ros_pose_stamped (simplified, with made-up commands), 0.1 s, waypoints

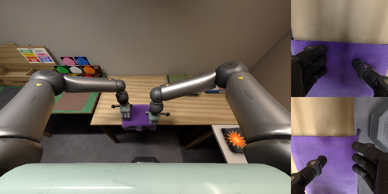R 448 -58 822, 18 0 -98, -98 1 -18, 45, tips 0 -32 145, 23 30 147, 0 30 147, -23 31 147. L 507 149 781, 0 1 -100, 100 -1 0, 45, tips 0 32 145, 23 -30 147, 0 -31 147, -23 -31 147. Base. Head 0 52. Camera 130 0 1488, 61 0 -79, 0 -100 0
right_pose: {position: {x: 0.4483, y: -0.0582, z: 0.8220}, orientation: {x: -0.701, y: 0.707, z: -0.065, w: 0.062}}
right_gripper: {position: 0.0449}
right_thumb: {thumb_x: 0.0000, thumb_y: -0.0322, thumb_z: 0.1447}
right_index: {index_x: 0.0230, index_y: 0.0302, index_z: 0.1466}
right_middle: {middle_x: 0.0000, middle_y: 0.0304, middle_z: 0.1466}
right_ring: {ring_x: -0.0230, ring_y: 0.0307, ring_z: 0.1467}
left_pose: {position: {x: 0.5069, y: 0.1490, z: 0.7806}, orientation: {x: -0.710, y: -0.704, z: -0.001, w: 0.004}}
left_gripper: {position: 0.0452}
left_thumb: {thumb_x: 0.0000, thumb_y: 0.0322, thumb_z: 0.1450}
left_index: {index_x: 0.0230, index_y: -0.0305, index_z: 0.1467}
left_middle: {middle_x: 0.0000, middle_y: -0.0307, middle_z: 0.1466}
left_ring: {ring_x: -0.0230, ring_y: -0.0306, ring_z: 0.1467}
base: {forward: 0.0000, left: 0.0000, turn_left: 0.000}
head: {pan: 0.001, tilt: 0.908}

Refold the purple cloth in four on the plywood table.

right_pose: {position: {x: 0.4833, y: -0.0581, z: 0.8120}, orientation: {x: -0.702, y: 0.708, z: -0.052, w: 0.050}}
right_gripper: {position: 0.0457}
right_thumb: {thumb_x: 0.0000, thumb_y: -0.0320, thumb_z: 0.1447}
right_index: {index_x: 0.0230, index_y: 0.0307, index_z: 0.1470}
right_middle: {middle_x: 0.0000, middle_y: 0.0302, middle_z: 0.1466}
right_ring: {ring_x: -0.0230, ring_y: 0.0311, ring_z: 0.1468}
left_pose: {position: {x: 0.5071, y: 0.1492, z: 0.7795}, orientation: {x: -0.710, y: -0.704, z: -0.002, w: 0.004}}
left_gripper: {position: 0.0451}
left_thumb: {thumb_x: 0.0000, thumb_y: 0.0324, thumb_z: 0.1452}
left_index: {index_x: 0.0230, index_y: -0.0312, index_z: 0.1462}
left_middle: {middle_x: 0.0000, middle_y: -0.0304, middle_z: 0.1469}
left_ring: {ring_x: -0.0230, ring_y: -0.0312, ring_z: 0.1465}
base: {forward: 0.0007, left: 0.0001, turn_left: 0.000}
head: {pan: -0.005, tilt: 0.907}
